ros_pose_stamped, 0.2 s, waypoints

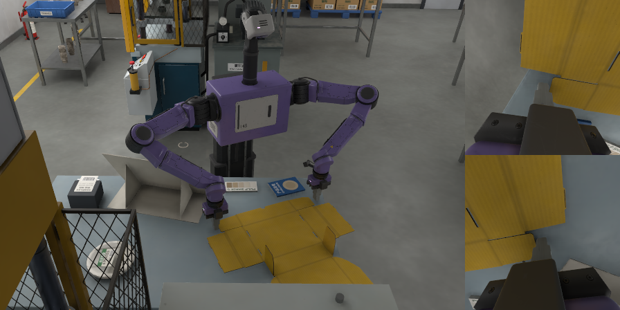R 345 -277 844, 0 0 -100, -2 -100 0, 0. L 350 212 846, -1 1 -100, -1 -100 -1, 0. Base. Camera 1502 -722 2047, -75 34 -56, 40 92 1
right_pose: {position: {x: 0.3451, y: -0.2770, z: 0.8436}, orientation: {x: -1.000, y: 0.010, z: 0.000, w: 0.002}}
right_gripper: {position: 0.0000}
left_pose: {position: {x: 0.3501, y: 0.2120, z: 0.8455}, orientation: {x: -1.000, y: 0.007, z: 0.004, w: 0.003}}
left_gripper: {position: 0.0000}
base: {forward: 0.0000, left: 0.0000, turn_left: 0.000}

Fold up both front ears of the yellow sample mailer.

right_pose: {position: {x: 0.3442, y: -0.2760, z: 0.8334}, orientation: {x: -1.000, y: 0.010, z: 0.001, w: 0.002}}
left_pose: {position: {x: 0.3502, y: 0.2099, z: 0.8334}, orientation: {x: -1.000, y: 0.007, z: 0.004, w: 0.003}}
left_gripper: {position: 0.0004}
